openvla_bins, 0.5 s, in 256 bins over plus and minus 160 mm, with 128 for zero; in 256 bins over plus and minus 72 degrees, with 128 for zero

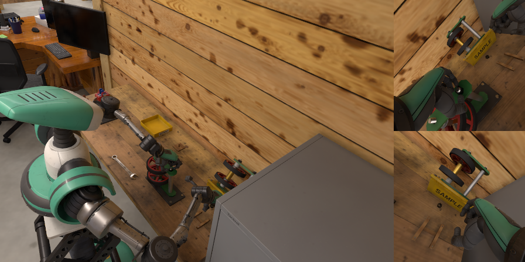R 68 354 1338, -10 78 61, 76 -33 55, 17, tips 17 25 107, 17 69 108, 6 44 74, -10 40 66, -21 39 60. L -129 196 1430, -7 79 61, -92 19 -34, 12, tips 17 -27 106, 17 -66 107, 6 -43 74, -10 -40 66, -21 -39 60. Base. Camera 1218, 7 -78 -62

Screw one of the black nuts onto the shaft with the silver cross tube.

128 128 128 128 128 128 46 128 128 128 128 128 128 128 128 128 128 128 128 128 128 128 128 128 128 128 127 127 27 128 131 128 129 132 128 128 128 128 128 128 128 128 128 128 128 128 128
